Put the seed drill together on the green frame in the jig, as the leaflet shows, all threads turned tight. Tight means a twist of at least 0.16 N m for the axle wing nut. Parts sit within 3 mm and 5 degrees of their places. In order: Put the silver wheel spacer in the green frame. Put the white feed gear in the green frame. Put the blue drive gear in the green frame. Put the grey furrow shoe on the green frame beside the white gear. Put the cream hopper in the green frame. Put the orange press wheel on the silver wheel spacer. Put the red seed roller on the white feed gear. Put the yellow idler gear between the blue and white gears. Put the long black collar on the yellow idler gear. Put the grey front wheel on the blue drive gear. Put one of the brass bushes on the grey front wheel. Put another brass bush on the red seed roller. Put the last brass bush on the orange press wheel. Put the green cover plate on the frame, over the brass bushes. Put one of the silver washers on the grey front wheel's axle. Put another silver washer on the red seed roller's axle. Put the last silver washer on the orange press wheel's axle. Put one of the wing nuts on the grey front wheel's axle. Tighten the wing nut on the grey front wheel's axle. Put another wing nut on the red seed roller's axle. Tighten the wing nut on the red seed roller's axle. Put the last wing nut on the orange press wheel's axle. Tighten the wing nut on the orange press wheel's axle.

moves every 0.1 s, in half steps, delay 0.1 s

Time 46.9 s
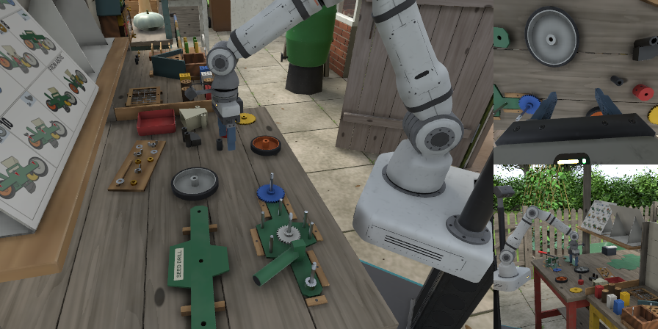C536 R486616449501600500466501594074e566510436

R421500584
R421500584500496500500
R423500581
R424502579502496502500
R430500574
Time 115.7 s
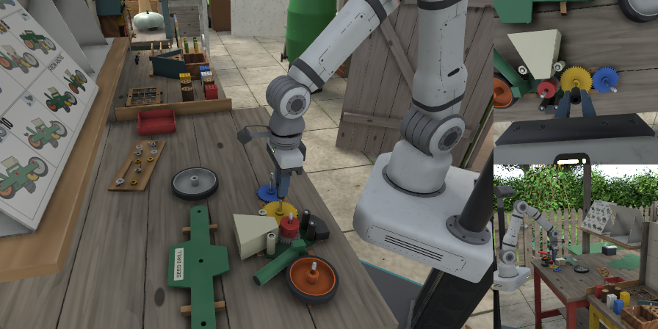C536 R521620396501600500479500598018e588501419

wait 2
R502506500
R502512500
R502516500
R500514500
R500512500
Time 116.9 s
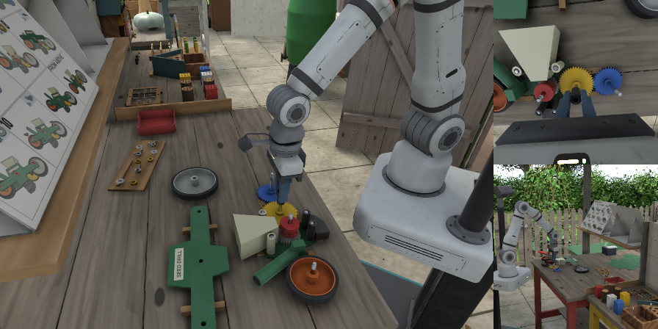C536 R522624396501600500479500598018e585502418

R500524500
R500528502
R500524502
R500518500
R500512500
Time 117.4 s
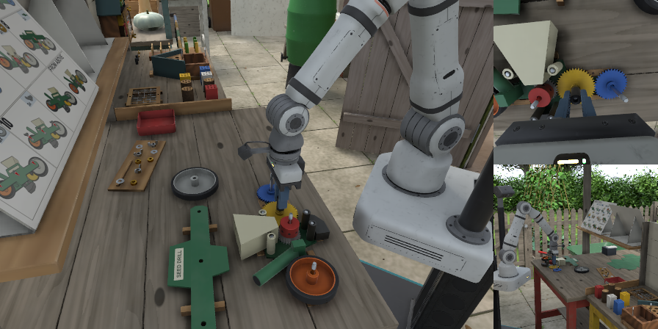C536 R522630396501600500479500598018e582503417

hold
hold
R500500500
hold
R500500500500500500511
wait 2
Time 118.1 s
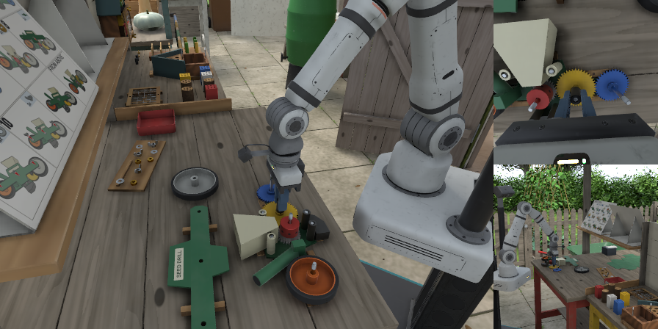C536 R522631396501600500479500598021e581504417

hold
hold
hold
R500484500
R500466500
R498444500
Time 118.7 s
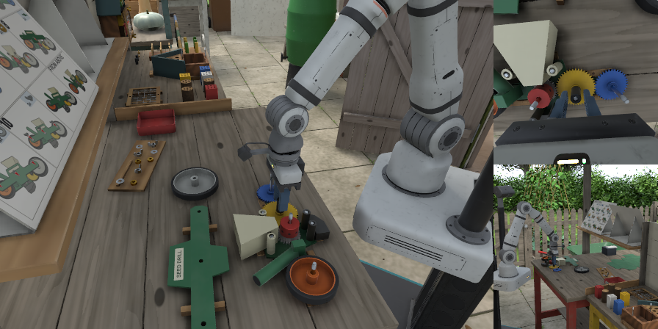C536 R522629396501600500479500598029e581503417

R491434506500500500512
R467446519
R442470535
R420490545
R411498551
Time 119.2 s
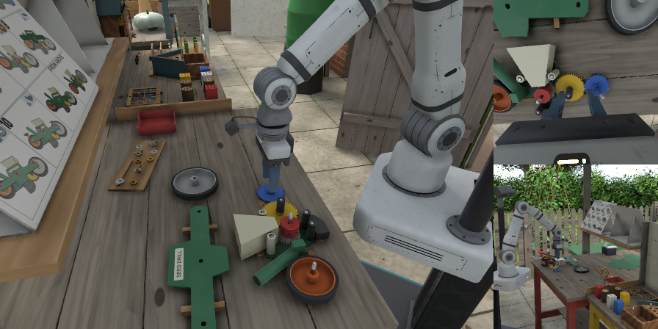C536 R513617401501600500479500598041e585502420

R407500554
R405502554
R405502554
R405500554
R405500554
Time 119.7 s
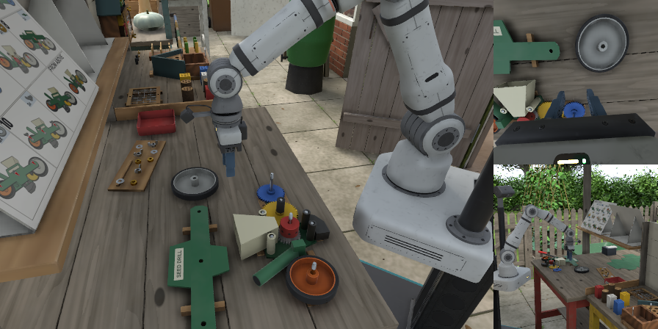C536 R488617415501600500479501598041e568509424

R409504552
R421518545
R440532535
R464540522
R483538508
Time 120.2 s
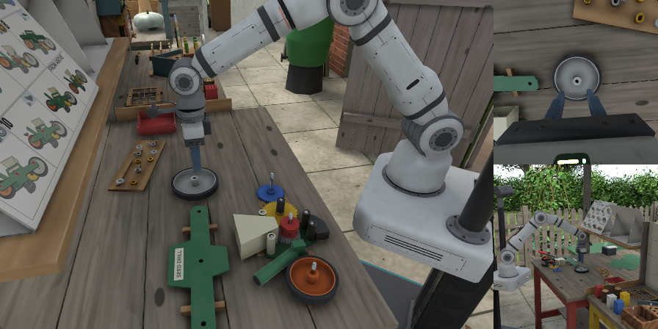C536 R467621427502600500479501598041e551521428

R496526501
R500516500
hold
R500502500
hold
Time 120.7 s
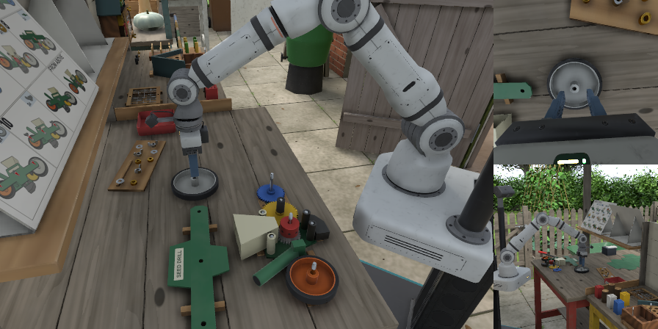C536 R466627427501600500479500598041e548524428

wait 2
R500514498500500500492
R499530496
R497542496
R500542498
R500532500
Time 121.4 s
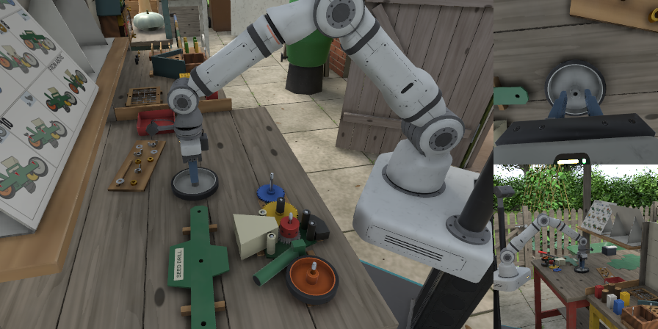C536 R465633426501600500479500598033e545527428

R500518500
hold
hold
hold
R502500500500500500466
hold
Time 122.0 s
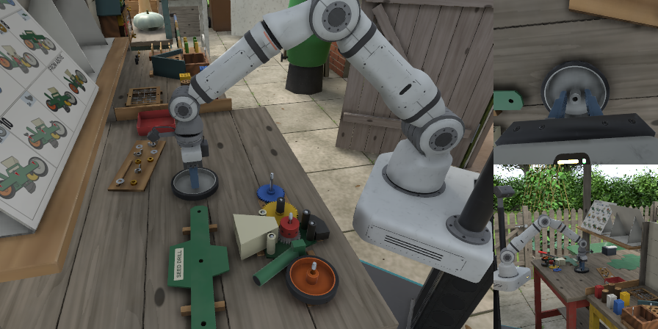C536 R465637426501600500479500598033e544529428

hold
hold
hold
hold
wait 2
R500484500
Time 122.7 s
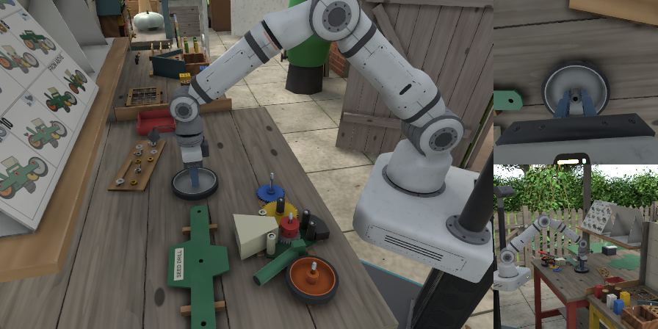C536 R466637426501600500479500598021e544528428

R500466500
R502438500
R508416498
R529410492
R554420487
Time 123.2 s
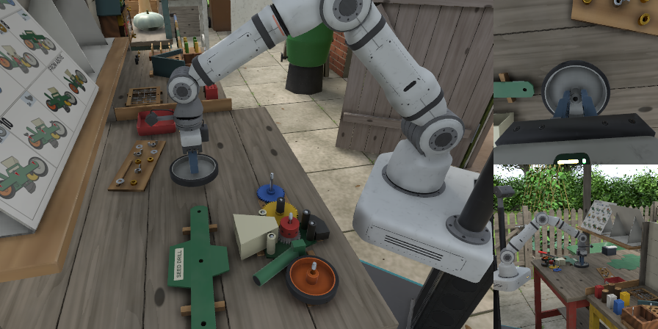C536 R467623426501600500479500598021e548524428

R580448481
R596474480
R604490479
R605494476
R605496476
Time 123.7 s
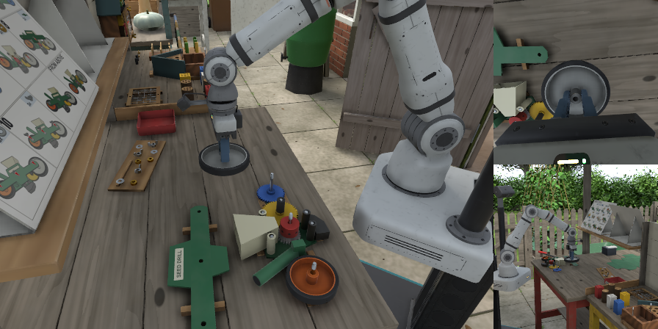C536 R490613421501600500479500598021e568509427

R601496477
R592496481
R580498481
R557506488
R535514493
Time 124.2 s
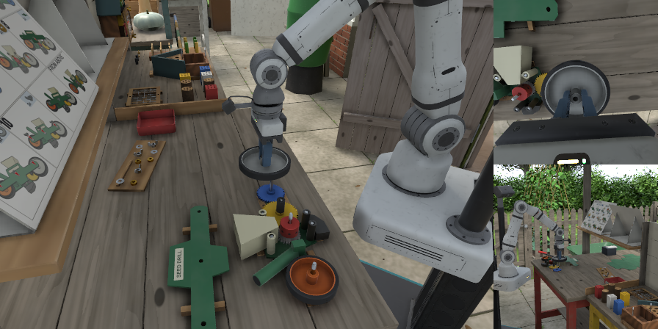C536 R514613416501600500479500598021e588500426

R518516496
R506512499
hold
R500502500
hold
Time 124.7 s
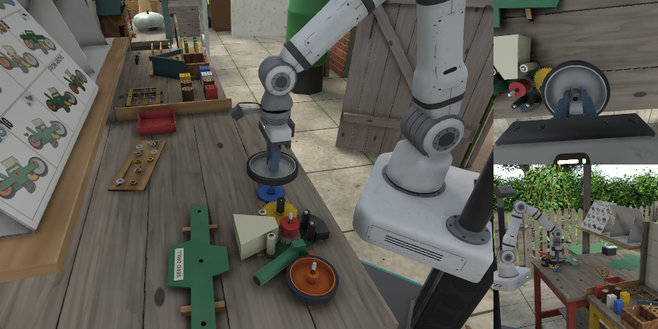C536 R517616415501600500479500598021e589500426

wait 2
R500504500
R500512500
R500516500
R500514500
R500510500
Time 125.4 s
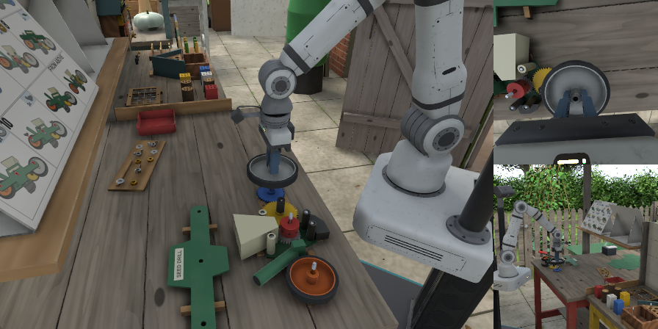C536 R518618415501600500479500598021e588500426

R500508500
hold
hold
hold
R500512500
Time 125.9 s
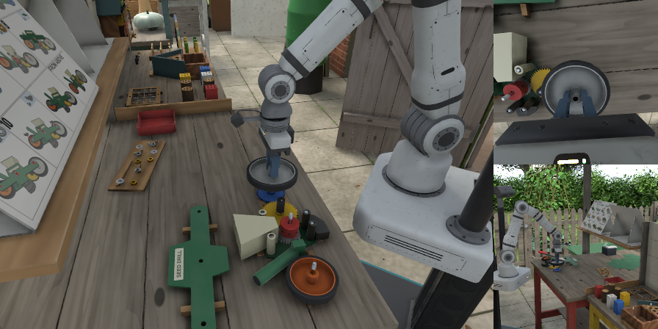C536 R518620415501600500479500598021e587501425

R500524500
R500536500
R500538500
R502536500
R502528500
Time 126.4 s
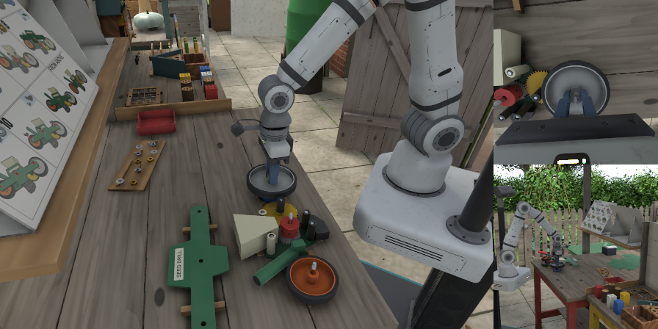C536 R517627415501600500479500598021e582502425

R500518500
R500510500
R500504500
hold
hold
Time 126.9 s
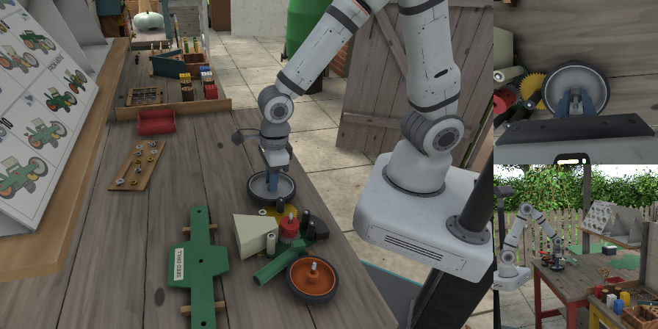C536 R518632415501600500479500598021e578504424

R500500500500502500511
hold
R500500500500500500500
hold
hold
